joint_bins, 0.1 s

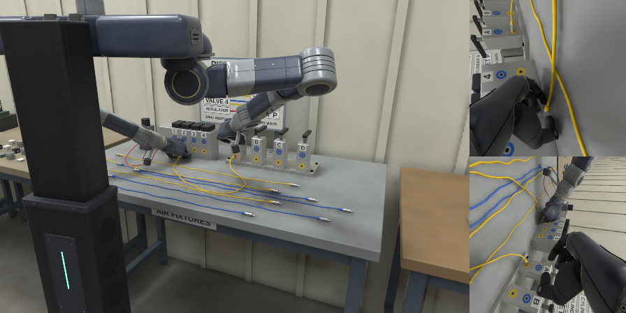R joints 76 92 -124 116 -15 -8 32, 480 -224 994, 75 -13 -64, 17 98 1, 12, tips 17 28 107, 17 66 108, 7 43 74, -10 40 66, -21 39 59. L joints 28 66 -115 64 -20 -8 38, 651 70 852, 76 11 -64, -14 99 1, 12, tips 17 -28 106, 17 -66 108, 6 -43 74, -10 -40 66, -22 -39 59. Torso joints 647. Base. Camera -701 -522 1366, 92 23 -33, 24 -97 0

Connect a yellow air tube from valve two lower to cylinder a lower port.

128 128 128 128 128 128 128 32 128 128 128 128 128 128 128 128 128 128 128 128 128 128 128 128 128 128 128 128 128 128 16 128 126 128 128 130 128 128 128 128 128 128 128 128 128 128 128 128 128 128
